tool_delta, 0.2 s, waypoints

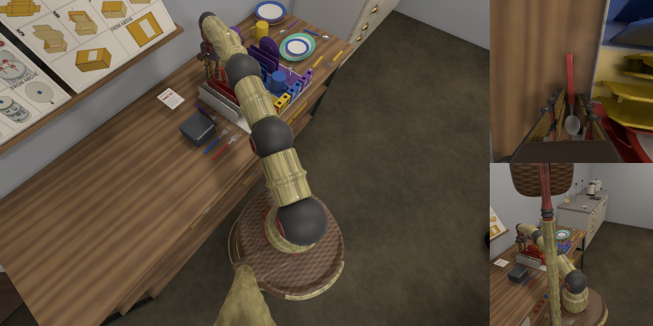R -169 816 879, -8 100 5, 85 9 -51, 28. Base. Camera 838, 0 92 40, 100 0 0

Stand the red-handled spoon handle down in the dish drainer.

R500500502499501501472 B500501500
